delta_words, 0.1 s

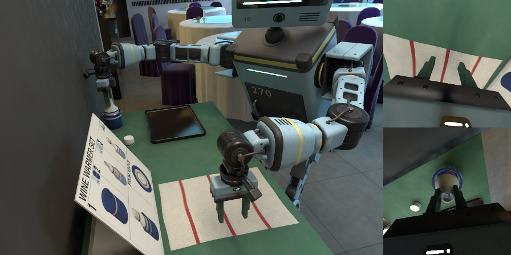R -418 493 1265, 1 100 0, -1 0 100, 29. L 78 563 574, -1 100 0, -98 -1 -21, 56. Base. Camera 621, -3 46 89, 100 6 0

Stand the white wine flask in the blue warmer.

R down 1 tipaway 0 open 13 L right 0
